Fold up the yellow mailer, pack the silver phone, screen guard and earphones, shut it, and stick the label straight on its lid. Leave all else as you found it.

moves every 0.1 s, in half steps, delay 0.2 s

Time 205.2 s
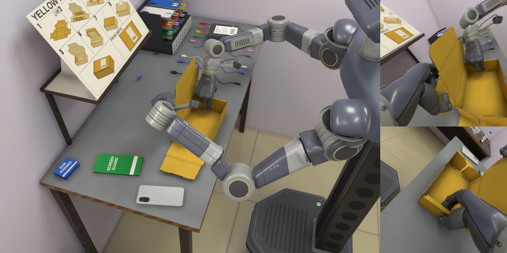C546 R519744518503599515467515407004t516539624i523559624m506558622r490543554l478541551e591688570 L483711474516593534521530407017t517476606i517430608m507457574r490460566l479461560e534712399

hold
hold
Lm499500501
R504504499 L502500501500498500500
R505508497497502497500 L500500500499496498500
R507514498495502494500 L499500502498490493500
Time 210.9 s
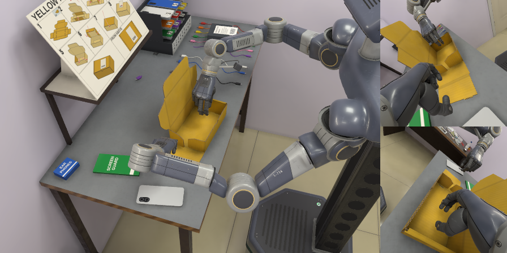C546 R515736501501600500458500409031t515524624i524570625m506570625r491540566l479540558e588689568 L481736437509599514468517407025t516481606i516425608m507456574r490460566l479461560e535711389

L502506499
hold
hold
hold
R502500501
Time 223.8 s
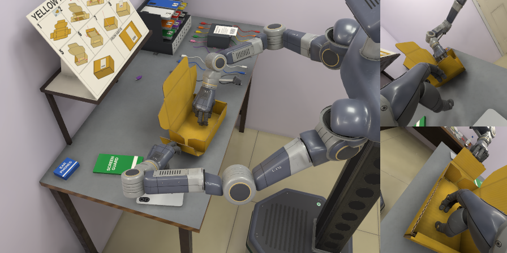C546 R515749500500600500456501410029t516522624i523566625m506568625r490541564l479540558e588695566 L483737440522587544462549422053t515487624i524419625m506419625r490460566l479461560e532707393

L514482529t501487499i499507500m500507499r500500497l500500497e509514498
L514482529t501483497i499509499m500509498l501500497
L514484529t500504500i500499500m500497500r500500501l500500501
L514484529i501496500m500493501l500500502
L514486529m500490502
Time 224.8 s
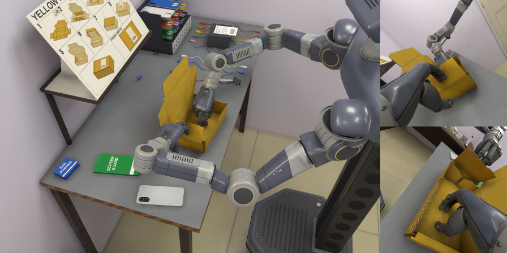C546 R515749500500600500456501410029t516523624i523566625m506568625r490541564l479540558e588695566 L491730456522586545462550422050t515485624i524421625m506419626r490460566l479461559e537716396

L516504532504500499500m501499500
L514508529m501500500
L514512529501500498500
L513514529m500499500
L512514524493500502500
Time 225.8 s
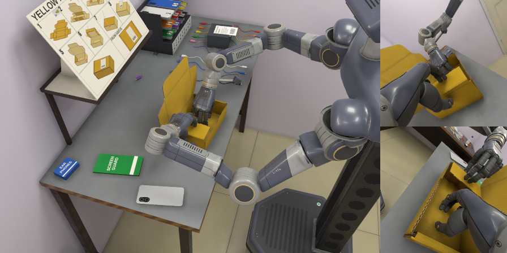C546 R515749500500600500456500410029t516523624i523566625m506568625r490541564l479540558e588695566 L497734469517592536460540417050t515485624i524421625m507420625r490460566l479461559e539721400

L502514507471500514500
L502518507471500513500m499501500
L503522505474500511500
L501526504478500512500
L501522502485500508500m500501500
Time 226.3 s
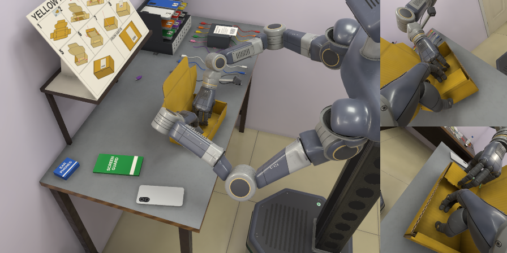C546 R515749500500600500456500410029t516523624i523566625m506568625r490541564l479540558e588695566 L498738471505599509457510410050t515485624i524421625m506420625r490460566l479461559e537717401

hold
L500504500498500501500
hold
Lm500501500
Lt500499500
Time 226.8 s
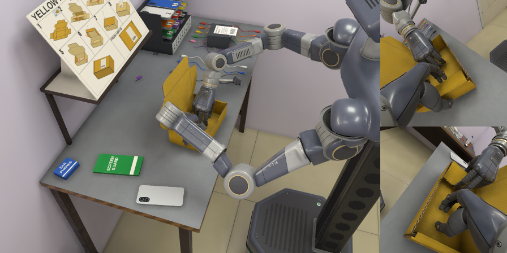C546 R515749500500600500456500410029t516523624i523566625m506568625r490541564l479540558e588695566 L498742471499600499456499410050t515486624i524421625m506421625r490460566l479461559e536717402

Lt500494500i499503501m500503500
L499502498t501479497i499510499m500510498r500500498l500499498
L499502496498500501500t502467491i498516497m500516495r500500497l501500497
L499502498496500501500t503465489i499517496m500516495l501500497
L500500500496500501500t503465488i499516496m500519493r500500497l501499498
L502498501t503468489i499517496m500521492r500500497l501499498
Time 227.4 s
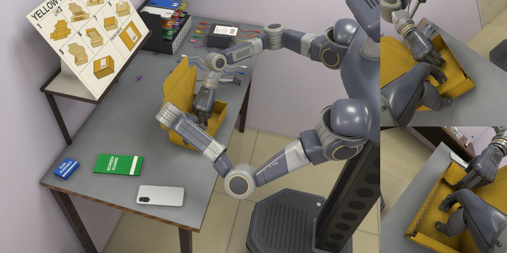C546 R515749500500600500456501410029t516522624i523566625m506568625r490541564l479540558e588695566 L497742470499600498457498410039t515479624i523427625m506425625r490460564l479461558e536717402

L501496502499502502500t503471490l500500498
L502496501499502502500t503472491m499521491r500500497l500500498
L502496501499502502500
L503500503498500501500t503469488i499511497m499512496r500499497l500499498
L501500502496500501500m500512497l500499498
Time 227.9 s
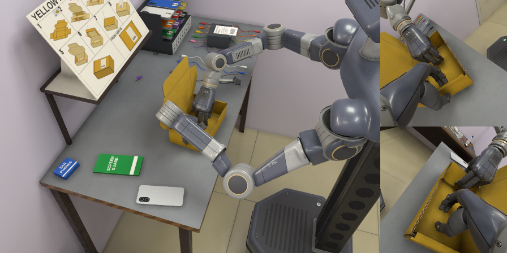C546 R515749500500600501456501410029t516522624i523566625m506568625r490541564l479540558e588695566 L497742469497600494457494410020t515471622i523437623m506436622r490460560l479460554e536716402

L501500502498500501500t504469488
L501502502497502503500i499510497r499499499l500499499
L502502501495502503500m500512495r499499499l500499499
Rr500500501 L502502501496500501500
L502504501496500501500
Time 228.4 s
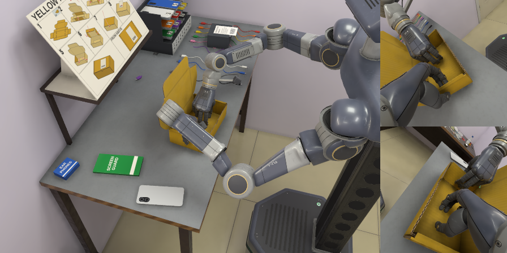C546 R515749500500600501456501410029t516522624i523566625m506568625r490541564l479540558e588695566 L496743468496600491457490410015t515468623i523438623m506437624r490459557l478459552e535715402

L500504500t503473488i498511496r500498499
L500504500496500501500
L500504500495500503500
L501504498495500503500t503472488i499515496m499516494
hold
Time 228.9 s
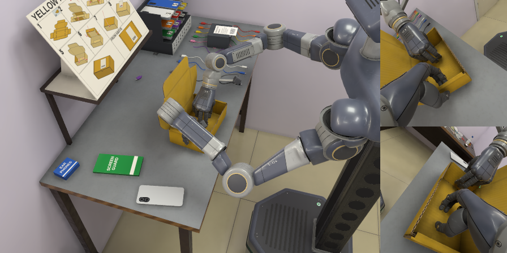C546 R515749500500600500456501410029t516522624i523566625m506568625r490541565l479540558e588695566 L496743467494599488457487411013t515466622i523438623m507437624r490457556l478458551e535715402

L501504498498500501500
Rr500500499
hold
hold
L501504498503502497500
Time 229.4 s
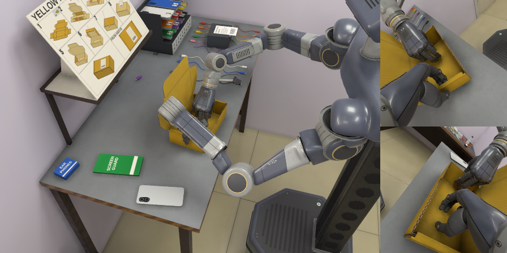C546 R515749500500600500456500410029t516523624i523566625m506568625r490541565l479540558e588695566 L496743467493599486457484411010t515465622i524440624m507439624r490457556l478458551e535715402

L499502498506502495500m498515492
L499502496506500495500
L499502496507500496500
L499500498507500496500
L499500498507500496500i497515494
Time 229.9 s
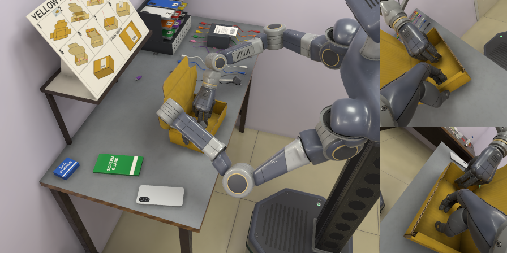C546 R515749500500600500456500410029t516523624i523566625m506568625r491541564l479540558e588695566 L496743467495599490457488411010t515464622i524440625m505439624r490457556l478458551e535715402

L499500498509500496500
L499500498509500496500
L499500498
hold
hold
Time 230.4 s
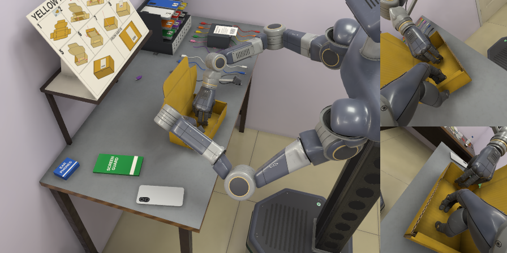C546 R515749500500600500456500410030t516523624i523566625m506568625r491541564l479540558e588695566 L496743467499600498456497410009t515463622i524439625m505439624r490457556l478458551e536717401

hold
hold
L499500498
Lt503475489i497516493
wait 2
L499500498505500497500
L497500495507500496500
L497500495510500495500
L497498495510498495500
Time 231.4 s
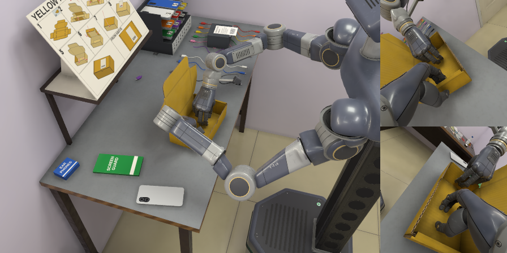C546 R515749500500600500456500410029t516523624i523566625m506568625r491541564l479540558e588695566 L496743467499600499456499410009t515463622i523439625m504439624r490456556l478458551e537717401

L497498495510498495500
L497498495510500495500
hold
L499500498502498499500t502473489i497518493m501517492
L499500498502498499500
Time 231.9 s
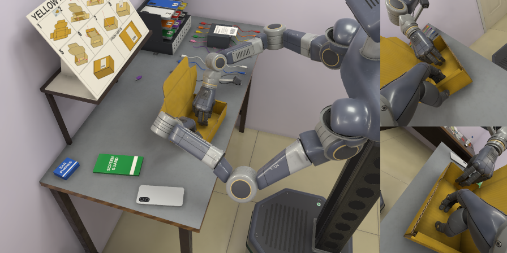C546 R515749500500600500456500410029t516523624i523566625m506568625r491541564l479540558e588695566 L496742467504600507456508411008t515463622i523440624m504440624r490456556l478458551e537718400

hold
hold
L500502500488500505500t501479491i499513494m498512494
L503504505476500512500t500493497i500505498m499504498
L504506507471500514500t500501500i500499500m500499500
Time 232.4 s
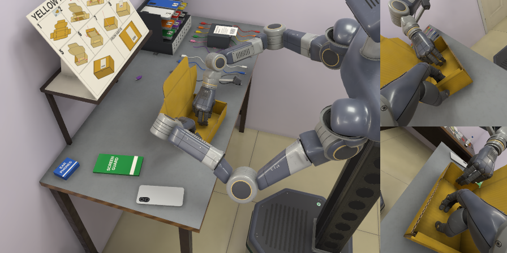C546 R515749500500600500456500410029t516523624i523566625m506568625r491541564l479540558e588695566 L496742467504600509456510411007t515463623i522440625m508441624r490456556l478458551e538718400

L503510505471500513500t500502500i499497500m500498500e485480508
L503512505471500513500t500502500i499496501m500496501
L503512505471500514500t500502499i500496500m500496500
L503512505471500514500t500502500i500497500
L501510504473500513500
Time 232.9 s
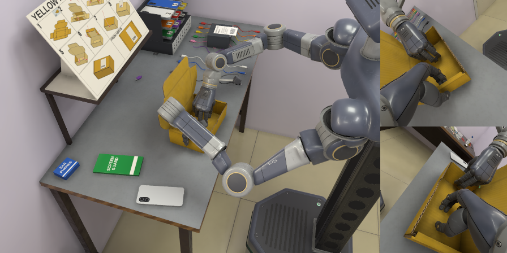C546 R515749500500600500456500410029t516523624i523566625m506568625r491541564l479540558e588695566 L496743467492598484457482412015t515467623i522437625m508437624r490456556l478458551e534714402

L501504502483500508500t500501500m501499500
hold
Lt500499499
Lm500501500
Lt501498500i501500500m498501500r500503510l501503508
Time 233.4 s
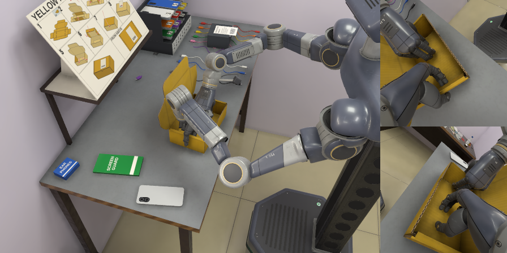C546 R515749500500600500456500410029t516523624i523566625m506568625r491541564l479540558e588695566 L496745468484593466460462417021t515470623i523434625m509434624r490456556l478458551e533711406

L499502498t502487497i500506498m497507498r500503508l501502507
Lt503475491i499513496m497513495r500501504l501501503
Lt504470487i498516495m498516493r500500497l500499498
Lr500500497
Lt503472488i499513496m500514494r500500497l500500498
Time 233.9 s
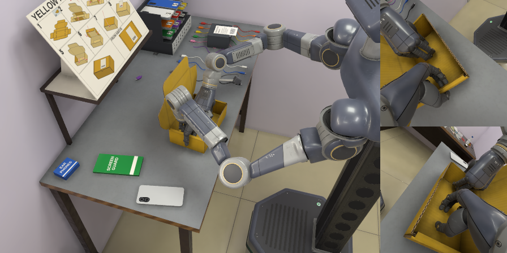C546 R515749500500600500456500410029t516523624i523566625m506568625r491541564l479540558e588695566 L496745467484593466460462417013t515465622i523438624m506437624r490459563l479460556e533711406

Lm500514494r500499497l500499498
L502500501t503472487i499513495m500515494
L502500501i498513495r500499497l500499498
Ll500499498
L502500501
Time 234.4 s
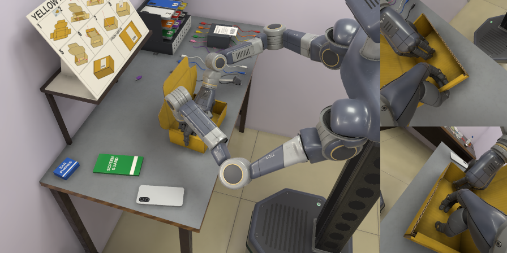C546 R515749500500600500456500410029t516523624i523566625m506568625r491541564l479540558e588695566 L496745467484593467460463416010t515463622i523439624m506438624r490458558l478459553e533711406

hold
hold
hold
L500500500502500499500
Rr500500501 L500498500507500496500
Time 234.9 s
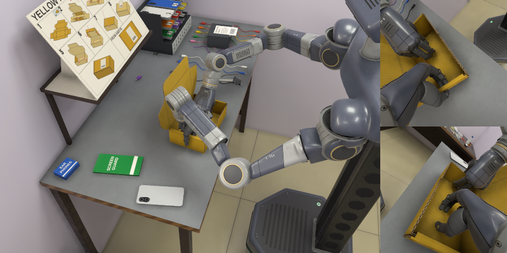C546 R515749500500600500456500410029t516523624i523566625m506568625r491541564l479540558e588695566 L496745467484593467460463416009t515463622i523440624m507439624r490458556l478458551e533711406

L501498498512500495500t502474487r500499499
L501498498512500493500
L499498498512500493500
L499498498512500495500
L499498498512500495500
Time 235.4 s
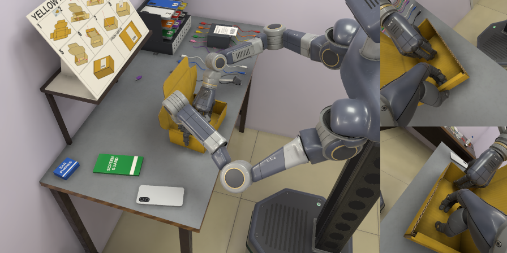C546 R515749500500600500456500410029t516523624i523566625m506568625r491541565l479540558e588695566 L496745467488596475458472414007t515463622i523441624m507440624r490456555l478458551e534713404

L499498498512500493500t502473487m499511494
L497498497513498491500
L497498495512498493500t502472486i499509496m499509495
Rr499500499 Lt502471486i499509497m499508496
L497500497505498497500
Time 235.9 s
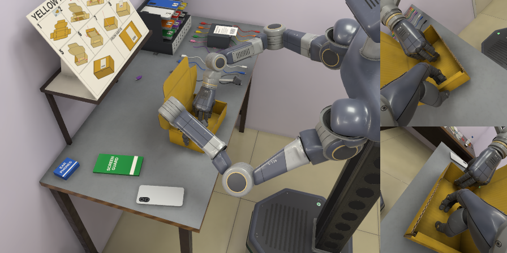C546 R515749500500600500456500410029t516523624i523566625m506568625r491541565l479540558e588695566 L496744467493599486456484412007t515464623i522443623m507443623r490456556l478458551e535715402

hold
hold
L497504497
L497508497
L497510495
L497514495t502470485m500506497
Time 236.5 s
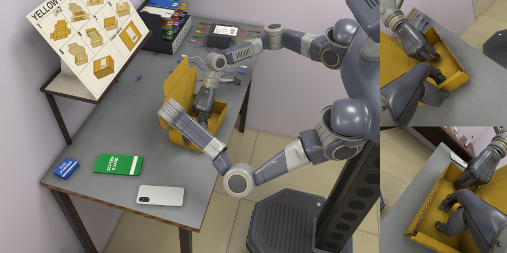C546 R515748500500600500456500410029t516523624i523567625m506568625r490541564l479540558e588695566 L496744467493599488456486411006t515464623i523443623m506443622r490456556l478458551e535715402

L497518495499496498500
L497520495
L497522495t501470485
L497526495t504471486i499508496m499508496
L497528495
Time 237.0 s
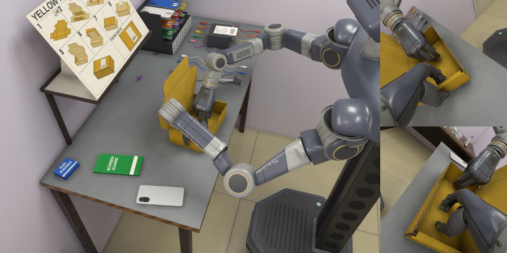C546 R515748500500600500455500410029t515523624i523567625m506569625r490541564l479540558e588695566 L496744467492599487456485411006t515464623i523444623m507443622r490456555l478458551e535715402

Rt500502500 L496532493
L496534493
L496536493
L496538493500498494500
Rt500502500
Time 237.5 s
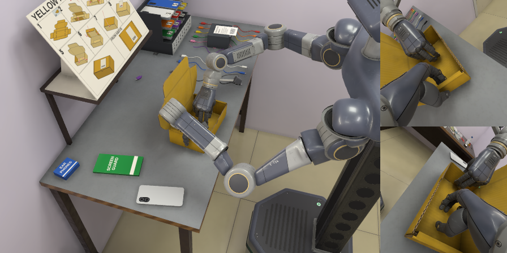C546 R515748500500600500456500410030t515523624i524567625m506569625r490541564l479540558e588695566 L496744467491599487456485412005t516465623i523445622m507445622r490456554l478458551e535716402

Lm499506497
hold
Rt501503500
L496538493
Rr500500499 L496540491
L496542491
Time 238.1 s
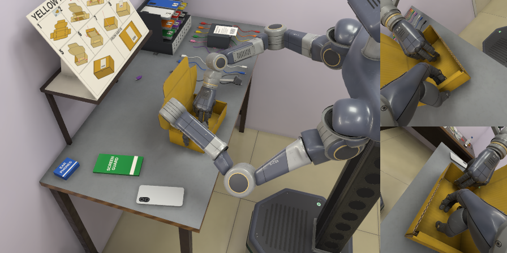C546 R515748500500600500455500410029t515524624i524567625m506569625r490541564l479540558e588695566 L496745467490599487455484412005t516465623i523445622m506446621r490457554l478458551e535716402

L496544491503494490500
L496546491
L495546490503496490500
L495546488
hold
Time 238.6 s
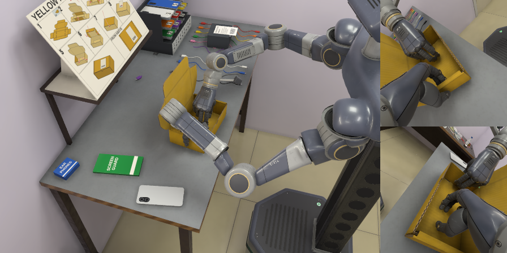C546 R515748500499600500456500410029t515524624i524568625m506569625r490541564l479540558e588696566 L496745468490599488456485412004t516466623i523447621m506447620r490457553l478458551e536716402

hold
L495540488
L495534488
L497530489
Rt500502500 L496524491
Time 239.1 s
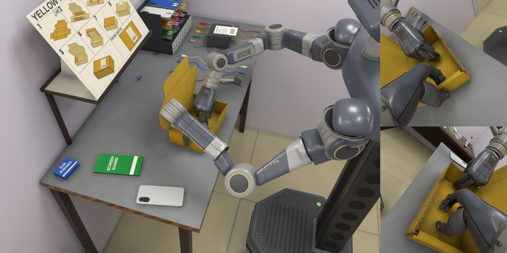C546 R515748500499600500456500410029t515524624i524568625m506569625r490541564l479540558e588696566 L496745468490599488455484412004t516466623i522447621m506447620r490457553l478458551e536716402

L496518491505494489500
L496514491
L496510491
L496506491
L496504491i499505498
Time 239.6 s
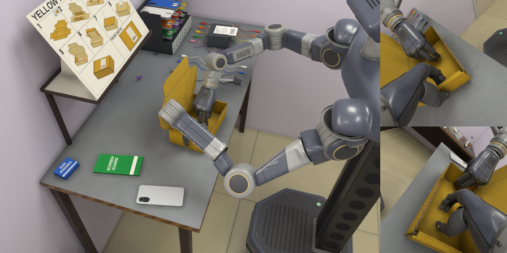C546 R515748500500600500456500410029t515524624i524567625m506569625r490541564l479540558e588695566 L496745467492599489455486412004t516466623i523447621m506447621r490456554l478458551e536716402

Rt500503500
L496506493
Rl500500499
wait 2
L496510493
L496514493502496494500
L496516491t504470485
L496520491
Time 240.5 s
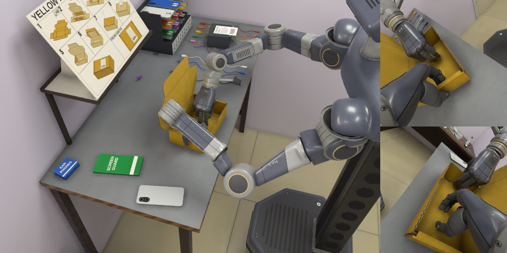C546 R515748500500600500456500410029t515523624i524567625m506568625r490540563l479540557e588695566 L496744467492599489455487412004t515465623i522446622m506446621r490456555l478458551e536716402

L496524491e502504492
L496526491500496494500
L495530490
L495532490
hold
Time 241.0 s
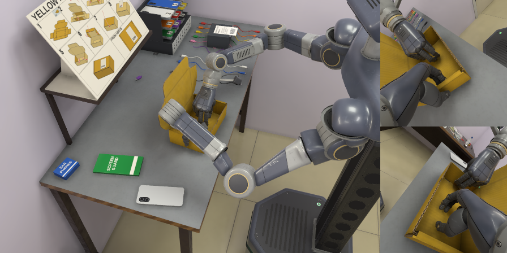C546 R515748500500600500456500410029t515524624i524567625m506569625r490540563l479540557e588695566 L496745467491599488455486412004t516465623i522447622m506447621r490456554l478458551e535715401

L495532490
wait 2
L496528491t501484494i500502499m500502499r500500501
L496524491t500500501i500500501m500501500
L496520491t500501500i500498500m500498500
L496514491t500502499i500497500m500497500
L496510491t500502499i500496500m500496500r500500501
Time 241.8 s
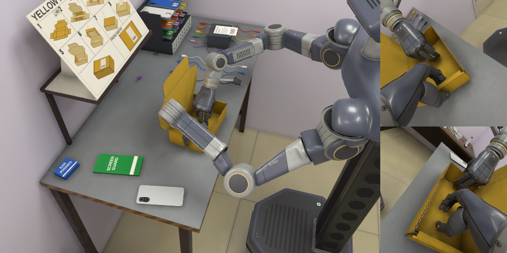C546 R515748500500600500456500410029t515524624i524568625m506569625r490540563l479540557e588695566 L496745468492599488455486412006t516468624i523446622m506447620r490457554l478458551e535715401

L498506493499496496500
L498502493m500498500
L497498495
L497494495
Rt500503500l500500501 L499492496m500501500
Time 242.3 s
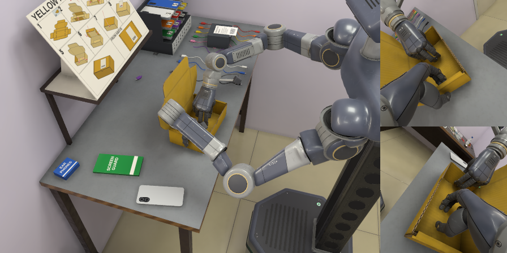C546 R515749500500600500456500410029t515523624i524567625m506568625r490540563l479540557e588695566 L496744467494599488456487411014t516470623i523441622m506442621r490456554l478458551e535715402

Rm500501500 L501492498
L501492498i500502499m500502500
hold
Lm500503499
Li500503499
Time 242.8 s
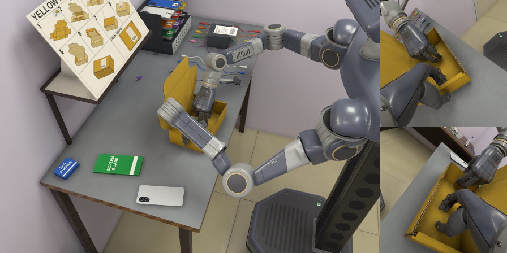C546 R515749500500600500456500410030t515523624i524567625m506568625r490541563l478540558e588695566 L496742467494599488457487411014t516470623i523441622m506441622r491457554l478458551e535715402

Rt500504500i500501500l501500499
hold
Rr500500499 Lm500503498
Rt500505500m500499500l500500499 Lt499499501i500492503m500495503r500503512l501503509
Rr500501498 Lt499498501i501491503m500494504
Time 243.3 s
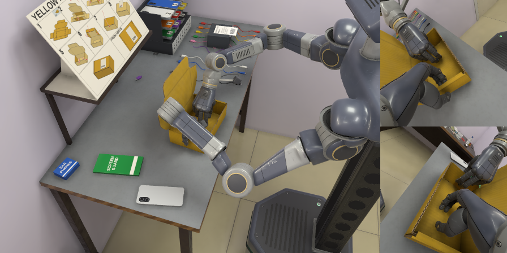C546 R515749500500600500456500410030t515523624i524567625m506569625r490541563l479540557e588695566 L496742467494599488457487411013t516470623i523442622m507442621r491457554l478458551e535715402

Rt500506499l500500499 L499502498502500499500t499497501m500494504l501502507
Lt500496500r499500503
Rt500504500 L499506498502500499500t500496500i500498500
Lt500496500
Rt500505500 L499506498502500499500t501494499i499502500m499504499l500500499
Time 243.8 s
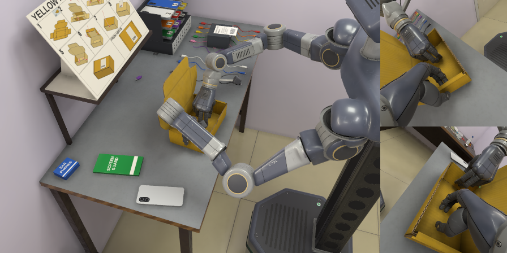C546 R515749500500600500456500410029t515523624i524567625m506568625r490541561l478540556e588695566 L496742467495599490457488411018t515467624i524433625m507435625r490460565l479461560e535715401

Lt502486495i499507499m499508497r500500498l500500498
L497508497501500498500t502480492i499510498m499511496r500500497l501500497
Rt500504500 L497510497r500500497
L500514500t502481493i499505499m500508497r500499497l501499497
Rm500501500r500500501 L500516500
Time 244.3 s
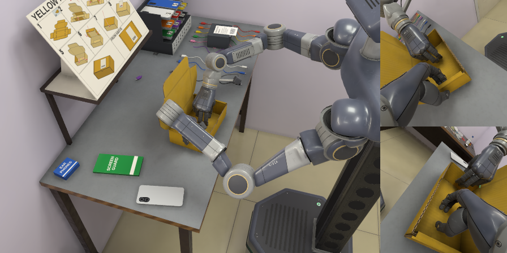C546 R515749500500600501456501410029t515523624i524567625m506568625r490541561l478540556e588695566 L496742467495599491456490411009t515463623i523439624m506440624r490459562l479461557e535715401

Rt500503500 L500518500m500505498r500499498l500500498
Rl501500501 L499522502499498498500i500502499r500499498l500500498
L499524502496498499500t501482493r500499498l500500498
Rt500504500 L500526500l500499498
L500528500496500499500t502482493i500502499m500504498r500501499l500499498
